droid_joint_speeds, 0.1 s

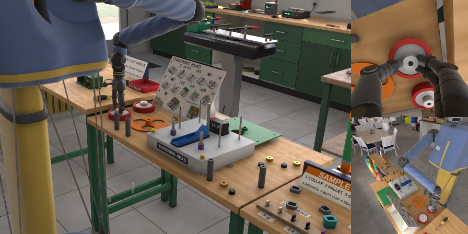R joints 77 -12 -119 99 -66 -17 127, 429 261 808, 0 0 -100, 28 96 0, 29, tips 0 -26 175, 15 26 177, -15 25 177. Torso joints 872. Base. Camera -515 -1518 1548, 55 75 -36, 81 -58 3

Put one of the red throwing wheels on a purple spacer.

[0.06, 0.05, 0.05, 0.08, -0.03, 0.03, 0.02, 0.91, 0.000, 0.000, 0.000, 0.000, 0.000, 0.000, 0.000, 0.000, 0.000, 0.002, 0.000, 0.000, 0.00]
